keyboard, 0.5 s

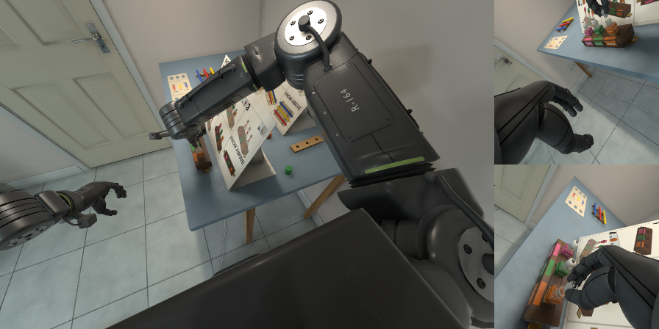R -180 431 396, 0 100 0, -13 0 99, 9, tips 13 30 104, 20 50 105, 7 51 104, -9 36 47, -18 35 43. L -364 441 177, 0 100 0, 5 0 -100, 36, tips 13 -15 104, 20 -63 105, 6 -63 105, -8 -34 55, -18 -32 50. Base. Camera 539, 0 82 58, 100 0 0

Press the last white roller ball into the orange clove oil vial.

R> d2 f1 x9 thumb 2 0 0 L> x1
